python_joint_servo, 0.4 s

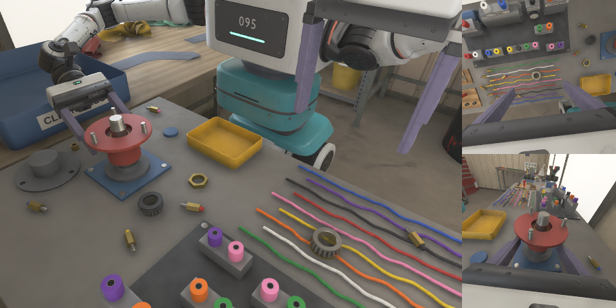R joints 74 64 -83 101 -39 51 -73, 467 -116 925, 7 89 -45, 100 -8 0, 94. L joints 143 59 -110 97 120 -113 39, 380 340 1119, 0 0 -100, 0 -100 0, 128. Torso joints 289. Base. Camera 740 432 1326, -62 -49 -62, -63 77 2
right.servo_j([1.293, 1.113, -1.441, 1.766, -0.683, 0.882, -1.280])
right.gripper.move(0.094)
left.servo_j([2.503, 1.037, -1.914, 1.696, 2.097, -1.977, 0.689])
left.gripper.move(0.128)
torso.move(0.289)
base.move(0.000, 0.000, 0.000)

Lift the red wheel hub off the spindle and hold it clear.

right.servo_j([1.272, 1.030, -1.464, 1.775, -0.741, 0.788, -1.239])
